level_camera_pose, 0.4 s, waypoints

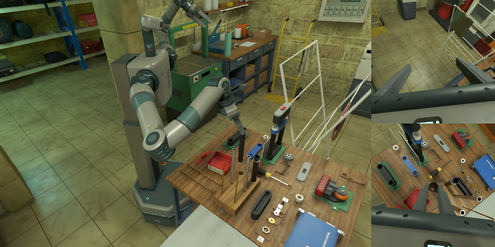R 221 595 808, 43 90 2, 6 -1 -100, 24. L 138 282 1717, 75 66 -3, 26 -34 -91, 128. Base. Camera 1709, -4 56 83, 100 7 0
R555649452543590502506499400024 L535570679575566497526466409128 B500500500

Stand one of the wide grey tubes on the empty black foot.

R557644492542590506513500401014 L535571679575566497526466409128
